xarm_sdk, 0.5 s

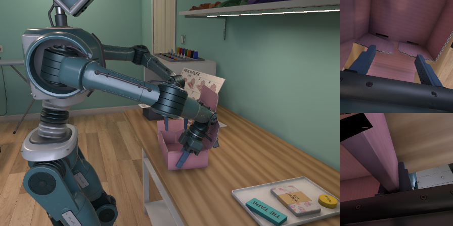R 411 -119 27, -48 1 -88, -1 -100 -1, 9. L 454 116 80, 1 0 -100, -100 1 -1, 77. Base. Camera 182 -1023 530, 20 93 -31, 98 -20 1
right.set_servo_cartesian([411.2, -118.8, 26.6, -179.5, 28.4, -0.6])
right.set_gripper_position(72)
left.set_servo_cartesian([454.4, 115.8, 79.9, -179.2, -0.3, -90.3])
left.set_gripper_position(591)
base.move(0.0, 0.0, 0.0)

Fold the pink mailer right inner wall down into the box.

right.set_servo_cartesian([409.1, -131.6, 2.8, -180.4, 31.8, -1.2])
right.set_gripper_position(63)
left.set_servo_cartesian([453.9, 118.1, 72.0, -179.6, 0.5, -90.5])
left.set_gripper_position(590)
